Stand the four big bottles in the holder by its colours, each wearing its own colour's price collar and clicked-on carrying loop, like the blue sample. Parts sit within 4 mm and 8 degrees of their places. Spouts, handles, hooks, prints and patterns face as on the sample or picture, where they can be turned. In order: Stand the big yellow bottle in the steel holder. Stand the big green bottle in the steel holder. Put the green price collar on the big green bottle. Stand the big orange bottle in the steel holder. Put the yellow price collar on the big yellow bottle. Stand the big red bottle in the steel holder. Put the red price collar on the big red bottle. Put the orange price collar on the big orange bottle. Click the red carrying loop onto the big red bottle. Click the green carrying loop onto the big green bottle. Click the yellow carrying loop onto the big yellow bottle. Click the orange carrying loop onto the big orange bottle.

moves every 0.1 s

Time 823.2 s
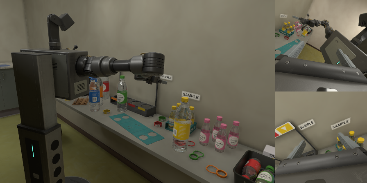C515 R543565571568529567566516427110e519524462 L387534611569507428435462434110e295574643

hold
R500497500 L500497500
R500491500e500491500 L500491500e500491500
R500484500e500484500 L500484500e500483500
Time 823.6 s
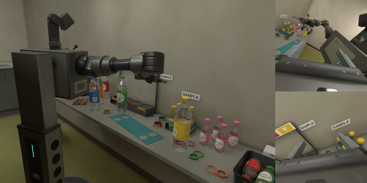C515 R543563571568529567566516427110e518523462 L387531611569507428435462434110e295573643

R500481500e500482500 L500481500e499481499
R499486500e500487500 L499487499e499486499
hold
R500499500 L500499500
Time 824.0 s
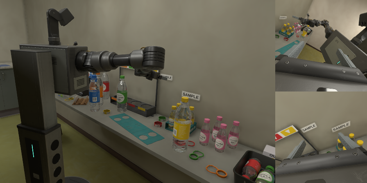C515 R543558571568529567566516427110e519517462 L386527610569507428435462434110e295567643

hold
hold
hold
R496499512498496501485
R493501527496491502470
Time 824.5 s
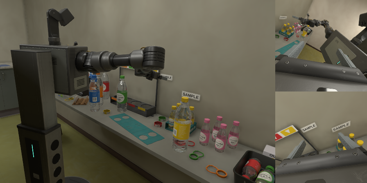C515 R542558572567530568567516427109e519517463 L387527610569507428435462434110e295567643

R489505543493485503500
R486509553491481504500
R481511558489478504500
R476512558488476504500
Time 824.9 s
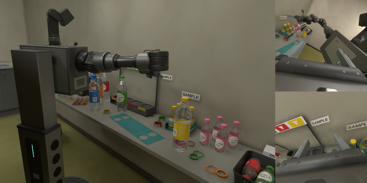C515 R538561592547541578582513444080e527523477 L387527611569507428435462434110e295567643

R470511557486475503500
R465511556486476502500
R462510554485476500500e507532577
R459511552484476499500e501521581
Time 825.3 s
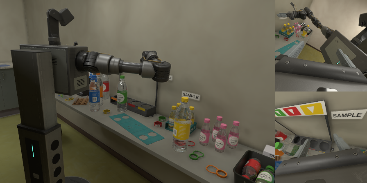C515 R526565615519557580596508472080e533539502 L387527610569507428435462434110e295567643

R458510550484476498500e494511584
R456511547484477498500e489497580
R456511545484477497500e485479575
R458512543484478495500e481467570
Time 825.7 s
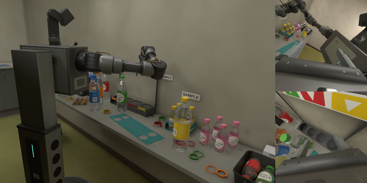C515 R510570635495574568600504503080e531538534 L387527611569507428435462434110e295567643

R466513537486481495500e480466558
R473513530490486495500e480472545
R484512519494492497500
R491511510
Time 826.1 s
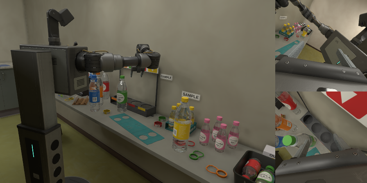C515 R499575648487584553597500523080e524528553 L386527611569507428435462434110e295567643

R497507503499499500500
hold
hold
hold
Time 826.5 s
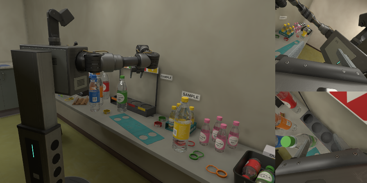C515 R499577649487584553597500524080e524528555 L387527610569507428435462434110e295567643

R500498500502506500500 L511506503503495502500
R502496500503513500500 L524513506507490503500
R503495498504521500500 L538523508511483506500
R503494497504526500500e499492501 L545530511513478508500
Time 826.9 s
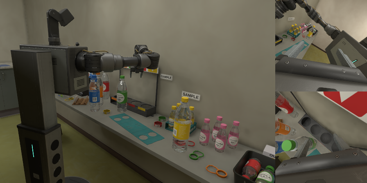C515 R499576649493583556599500513080e524528554 L393530612574513434442464427110e298566644

R502494496504530500500e496479505 L549537513513474511500
R501494496505532500500e491471512 L549539514512472511500
R501496494505533499500e485465518 L548542514512470512500
R502499493504533499500e478461524 L545544514511470512500e541484511
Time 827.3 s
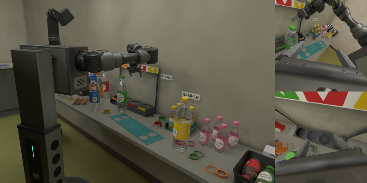C515 R499574647520579558595500467080e521519558 L414547616589535472480475405110e309564647

R503500492503533499500e470458530 L541546512509469512500e543474512
R503502492503532498500e463460534 L534548511507469512500e546463512
R502503493503528498500e461465532 L523544508506473510500e545459510
R501503494502524498500e463471527 L513539506505478508500e541457507
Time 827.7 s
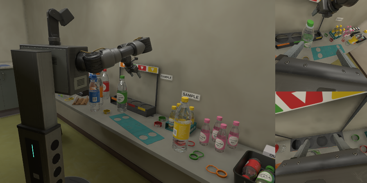C515 R500574644545575548573500432080e509504570 L429565620586549512522485403110e327552650

R501502495501517499500e471481520 L505529504503484505500e531466504
R501501497500511499500e480489513 L501520503502490503500e521477500
L500510502501495502500
R500501500500502500500
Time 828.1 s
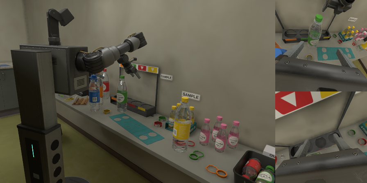C515 R501575643554574540560500420080e501498576 L430574621581553527537490408110e336542651

hold
hold
hold
B500500497
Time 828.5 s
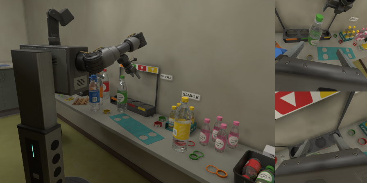C515 R501575643554574540560500420080e501498576 L430574621580553527537490408110e336542651

B500500490
B500500478
R501500498 L501500499 B500500466
L502500498 B500500456
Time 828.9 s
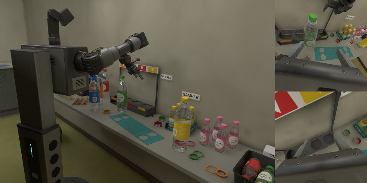C515 R510575632557574536554500416080e504498569 L437574617582553521530490405110e344542653

R502500498 L502500498 B500500447
B500500439
R501499499 B500500432
L501500499 B500500428
